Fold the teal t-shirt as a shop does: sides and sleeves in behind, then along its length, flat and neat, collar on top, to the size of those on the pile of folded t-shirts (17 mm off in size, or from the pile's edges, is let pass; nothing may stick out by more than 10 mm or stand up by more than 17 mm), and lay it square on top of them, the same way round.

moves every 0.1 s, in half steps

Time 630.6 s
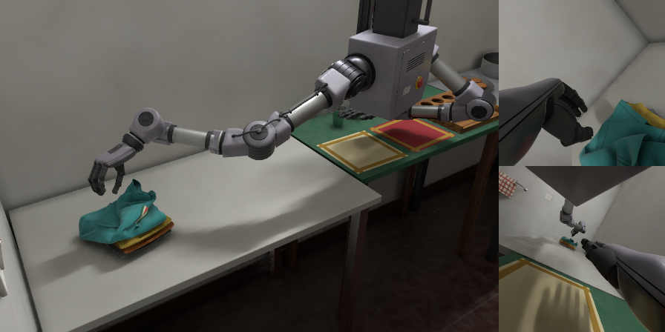C530 R603704655453580461425441470029t555604574i530643597m505654602r480644598l456622585e712675648 L398677518488592464584529546028t515475625i522432625m505432625r487432621l467431609e506655547

L483498487511508511500
L483498487509506509500
L485498489509504507500
L485498491509506507500
L485498489509506509500
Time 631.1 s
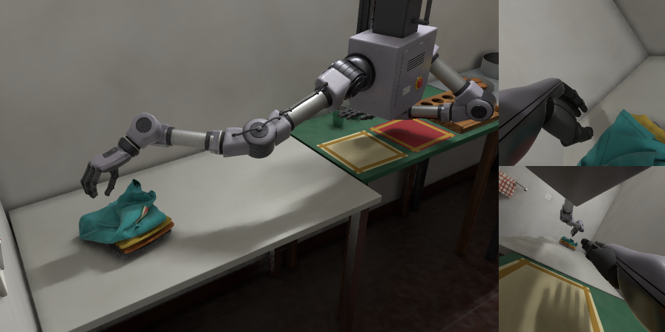C530 R603704655453580461425441470029t555604574i530643597m505654602r480644598l456622585e712675648 L394677515478594473584532544028t515475625i522432625m505432625r487432621l467431609e506653546

L487500489507506508500
L487500491507504508500
L488500493507504508500
L489500493507504508500
L491500491506504506500
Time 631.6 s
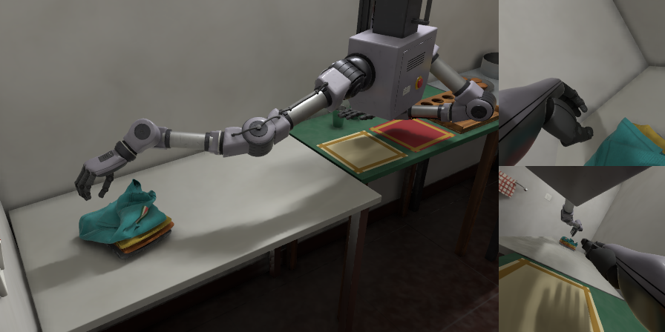C530 R603704655453580461425441470029t555604574i530643597m505654602r480644598l456622585e712675648 L390677513471594480583535542028t515475625i522432625m505432625r487432621l467431609e505652547

L491500493504504504500
L494500496
hold
hold
hold
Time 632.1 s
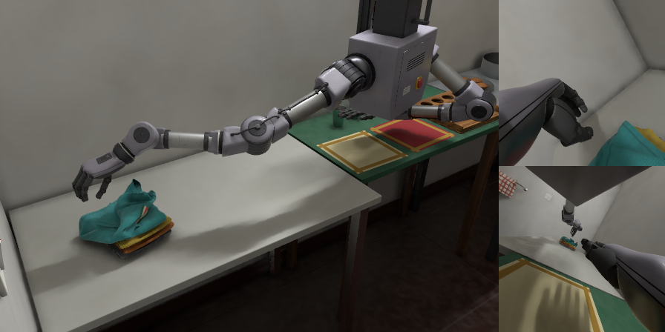C530 R603704655453580461425441470029t555604574i530643597m505654602r480644598l456622585e712675648 L389677512469593482584536542028t515475625i522432625m505432625r487432621l467431609e504652548

L502502500498504498500t500498500i500501500r500503500l501503500
L502504498494506496500t500491498i500504499m500502499
L502506496490508495500t500497500i500502500m500501500r500500501l500501500
L502506496490508495500t500495499i500502500m500501500r500501500l500501500
L504508496488508493500t501489497i500506499m500503500
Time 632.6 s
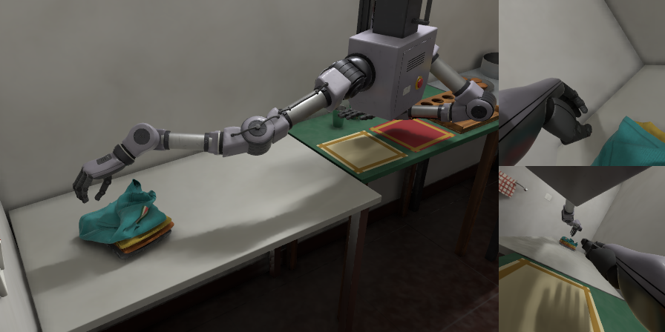C530 R603704655453580461425441470029t555604574i530643597m505654602r480644598l456622585e712675648 L390678511471593478587535535021t515470624i522434625m505433625r487433622l468433609e504652548

L504508494486508493500t500502500i500501500m500502500r500501500
L504510494486510493500
L504510496485512491500
L504512496485512491500
L504512496485512491500i500499500
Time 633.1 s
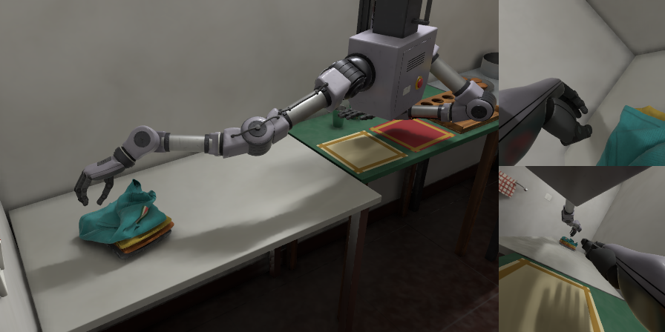C530 R603704655453580461425441470029t555604574i530643597m505654602r480644598l456622585e712675648 L391680509475592468592532522021t515471624i522435625m505435625r488434622l468434609e504652549

L504514494483512491500
L504514494483512491500
L504516496483512491500
L504514496483512491500
L506516496481512489500
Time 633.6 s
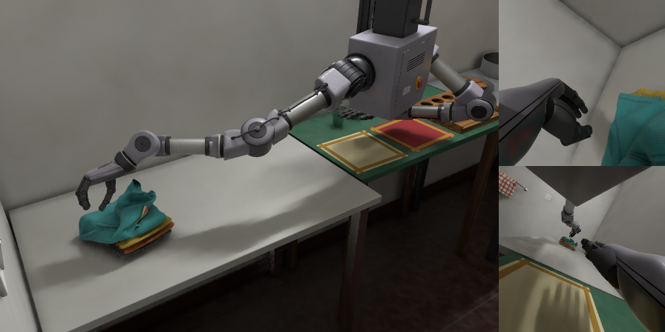C530 R603704655453580461425441470029t555604574i530643597m505654602r480644598l456622585e712675648 L392684508479588457596527507022t515472624i522434625m505435625r488434622l468434609e504654549

L504516496481512489500
L504516496483514489500
L504516496483514491500
L504516496483512491500
L504518496483512491500
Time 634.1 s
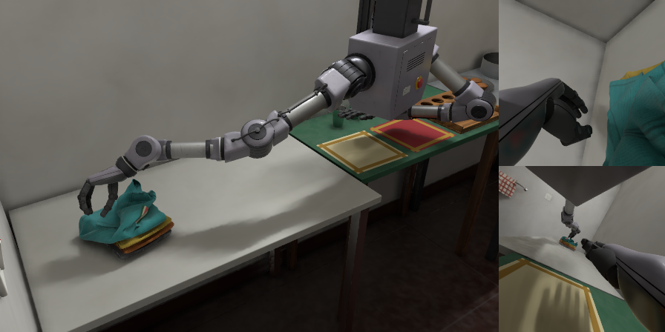C530 R603704655453580461425441470029t555604574i530643597m505654602r480644598l456622585e712675648 L393688506481582446598518492022t515472624i522434625m505435625r488434622l468434609e505655550

L504518498486512493500
L504516496486512495500
L504516496488510497500
L504516498490510499500
L504516498492510499500
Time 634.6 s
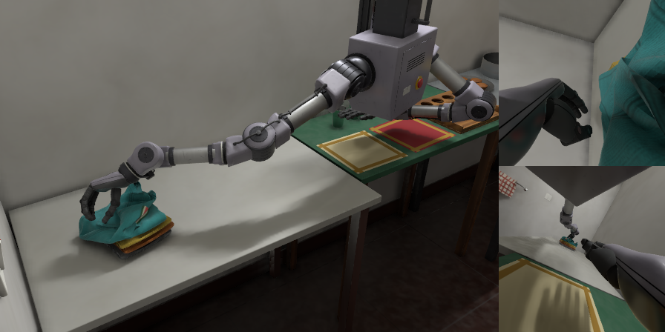C530 R603704655453580461425441470029t555604574i530643597m505654602r480644598l456622585e712675648 L394692505478576438597512481022t515472624i522434625m505435625r488434622l468434609e507657548

L504516498492510499500
L504516498492510499500
L504514498492508499500
L504512498494508500500
L502512500494506500500
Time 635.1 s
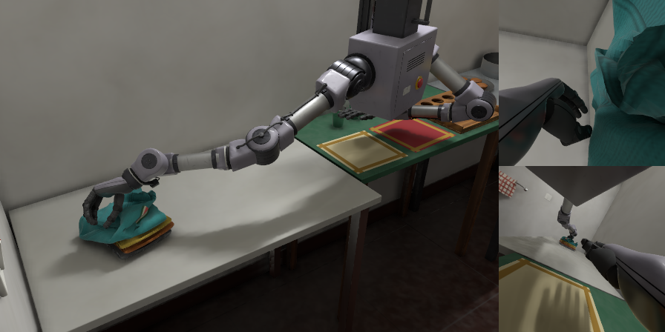C530 R603704655453580461425441470029t555604574i530643597m505654602r480644598l456622585e712675648 L395696504474572435596509472022t515472624i522434625m505435625r488434622l468434609e509658545

L502508500496504500500
hold
hold
hold
L502500498500500498500t500504500i500496500m500496500r500496500l499496500
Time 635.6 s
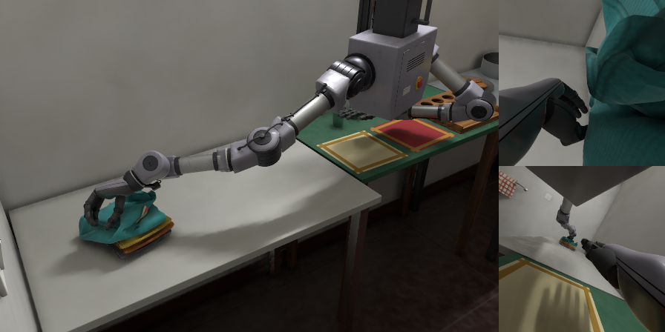C530 R603704655453580461425441470029t555604574i530643597m505654602r480644598l456622585e712675648 L395697504473570434595509470022t515472624i522434625m505435625r488434622l468434609e510659545

L504500496
L504500494500500498500
L504502494500500498500
L504504494500500498500
L502504496500500498500
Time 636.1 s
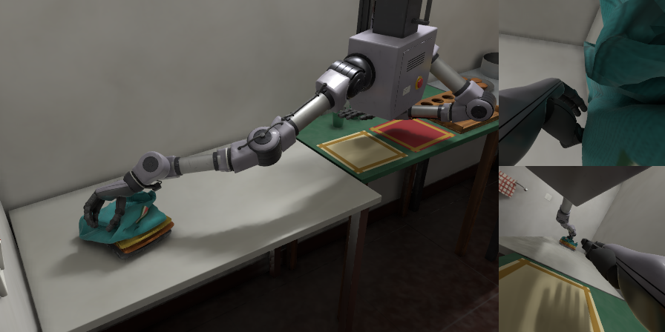C530 R603704655453580461425441470029t555604574i530643597m505654602r480644598l456622585e712675648 L396697503474571434595507470030t515476624i522431625m505431625r487430622l467430609e510658544

L502506498500500498500
L500506500
L500508502
L500508502
hold
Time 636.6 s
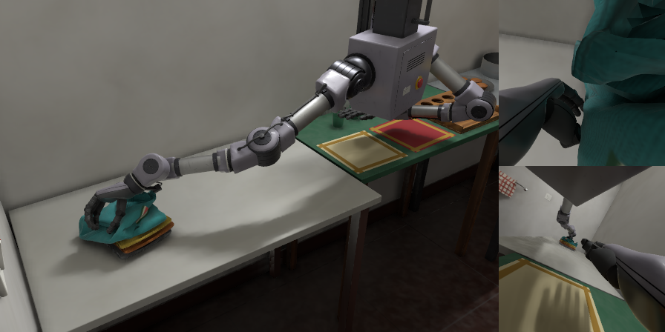C530 R603704655453580461425441470029t555604574i530643597m505654602r480644598l456622585e712675648 L396699503475571434595506470030t515476624i522431625m505431625r487430622l467430609e510659545

hold
hold
L500500500500500502500t500497500i500503500m500503500r500504500l501503500
L502500500500500504500t500496500i500504500m500504500r500505500l501505500
L502500500500500504500t500496500i500504500m500504500r500505500
L502500500502500504500t500496500i500505500m500504500r500505500l501505500
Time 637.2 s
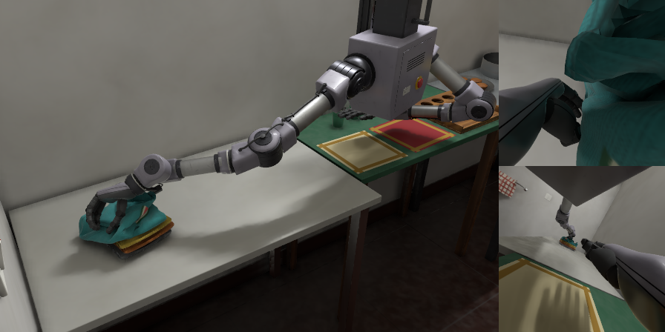C530 R603704655453580461425441470029t555604574i530643597m505654602r480644598l456622585e712675648 L396699503473570434595508470023t515472624i522434625m505435625r488435622l468434609e511659544

L502500500502500504500t500497500i500505500m500504500r500505500l501505500
L504500500502500506500t500497500i500505500m500504500r500505500
L504500500t500497500i500505500m500505500r501506500l501505500
L504500500500500504500t500496500i500505500m500505500r501506500l501505500
L502500500500500504500t500496500i500505500m500505500r501506500l501505500
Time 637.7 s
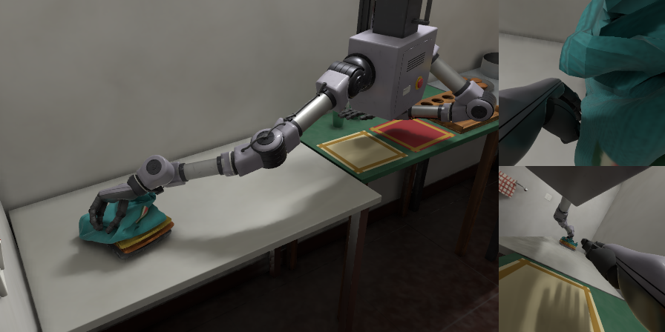C530 R603704655453580461425441470029t555604574i530643597m505654602r480644598l456622585e712675648 L397699503471570435595512470011t515467624i521442625m505441625r488443622l470441609e513658540

L502500500t500496500i500505500m500505500r501506500l501505500
Lt500496500i499505500m500505500r501506500l501505500
Lt500496500i499506500m500505500r501506500l501505500
Lt500496500i499506499m500505500l501505500
Lt500496500i499506498m500505500l501504500
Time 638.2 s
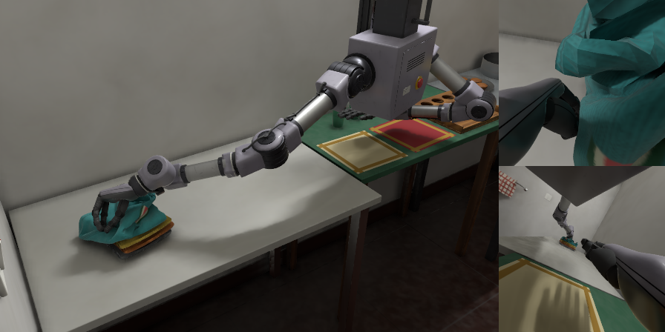C530 R603704655453580461425441470029t555604574i530643597m505654602r480644598l456622585e712675648 L397699503470570435595513470000t515462624i521449626m505449625r489452622l471449609e514658539

Lt500495500m500505500
Lt500495500i500503499
Lt500493500
Lt500492499
Lt501489496i500505498m500504498
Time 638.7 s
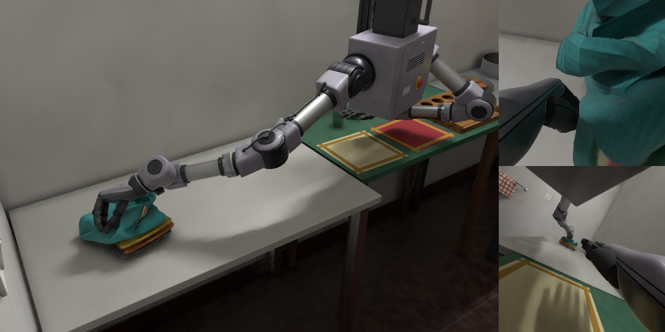C530 R603704655453580461425441470029t555604574i530643597m505654602r480644598l456622585e712675648 L397699503470570435595513470000t514460626i521449626m505452626r489453622l472452609e514658539

Lt503474488i499514494m500508495
Lt506461479i498522490m500512493
Lt507459476i498524488m500513492
hold
hold
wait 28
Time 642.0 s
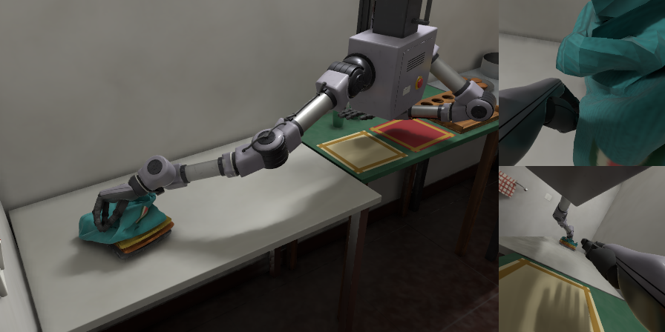C530 R603704655453580461425441470029t555604574i530643597m505654602r480644598l456622585e712675648 L397699503470570435595513470000t513454624i521450625m505451626r489453622l472452609e514658539

L500496500502500500500
L500494500502498500500
L500490500502496500500
L500490502502496500500
L500488502504496500500
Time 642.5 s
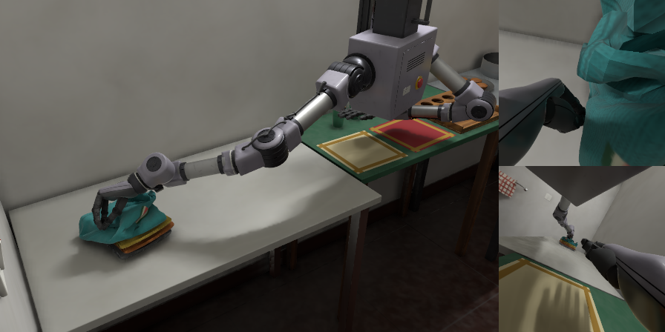C530 R603704655453580461425441470029t555604574i530643597m505654602r480644598l456622585e712675648 L397697503471571436595514473000t513454624i521450625m505451626r489453622l472452609e514656539

L500490502504496500500
L500490502504496500500
L500488502504494500500t502503500i500499500m500498499r500497500l499497500
L502488502504494500500t501504500i500498500l499496500
L500488504504494500500i500499500m500498500
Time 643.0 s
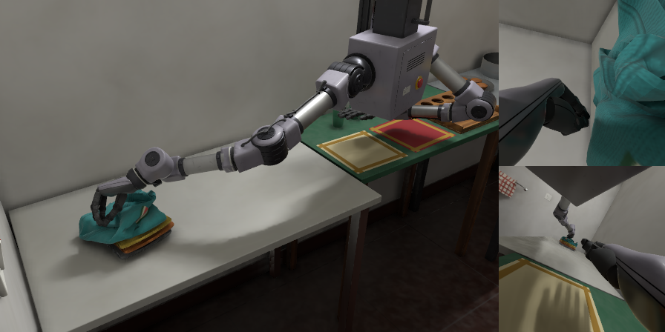C530 R603704655453580461425441470029t555604574i530643597m505654602r480644598l456622585e712675648 L398694503474573437596515478000t514458624i521448626m505449626r489450622l471449609e514654538

L502490504506494500500t501488495i499507497m500502498
L502490504506494500500t501492497i500505498m500501499
L502490502504494500500t500496499i500502499m500501500
L502490502504494500500t501498499m500501500
L502492504504494500500
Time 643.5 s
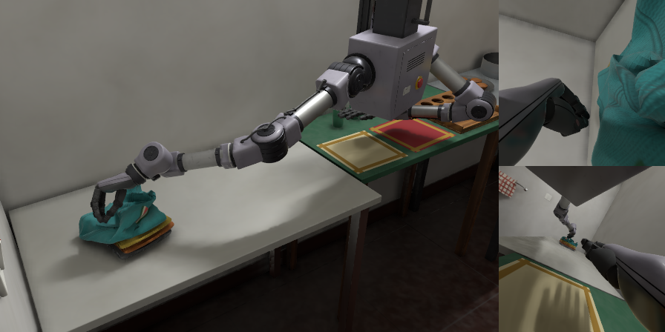C530 R603704655453580461425441470029t555604574i530643597m505654602r480644598l456622585e712675648 L398692504478576439597515484000t514457623i521448626m505449626r489450622l471448609e514651537

L502494504504494500500
L502494502504496500500
L502494502504496500500t500497499
hold
hold
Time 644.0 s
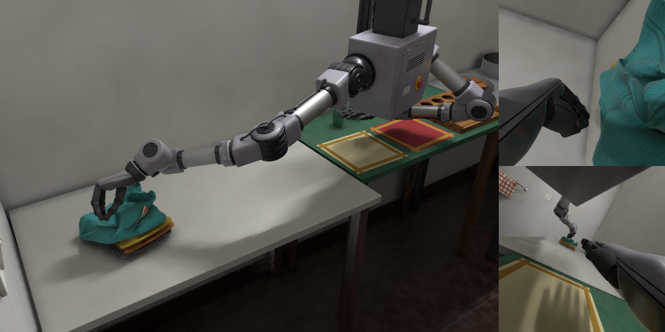C530 R603704655453580461425441470029t555604574i530643597m505654602r480644598l456622585e712675648 L399691505480578441598516487000t514457623i521448626m505449626r489450622l471448609e513649536

hold
L500502498498502500500t500499500i500501500m500499500r500498500l500499500
L500504496498504500500t500507500i501494501m500493500r499492500l499494500
L502508496496506498500t500515501i501488501m500486500r499488500l497486500
L500508496496506498500t500517500i501485500r499485500l498489500
L500508496496506498500m500490500
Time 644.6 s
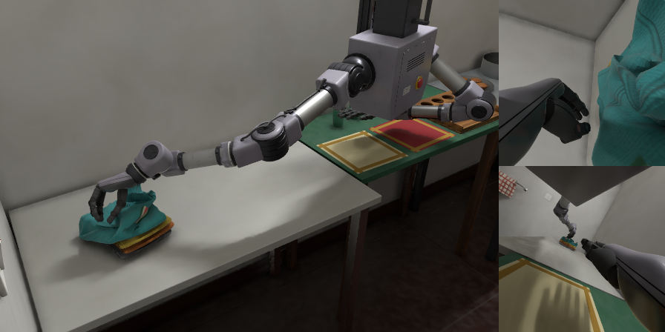C530 R603704655453580461425441470029t555604574i530643597m505654602r480644598l456622585e712675648 L399692504478577439598514484017t514469624i522437626m505437626r488438622l468436609e514650536

L500510496496506500500t501505500l499495500
L502510494494508500500
L502510494494508498500
L500508496494508498500t501499501i500501500
L500510498496508498500i500501499
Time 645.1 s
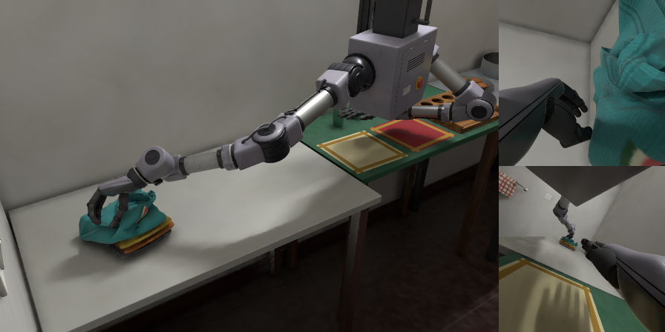C530 R603704655453580461425441470029t555604574i530643597m505654602r480644598l456622585e712675648 L399694503475574437596513477027t515474624i522432626m505432626r487432622l467432609e514651536

L500512498496508498500t500499500
L502510496494508498500
L500510498496506498500
L500510500496506500500
L500510502
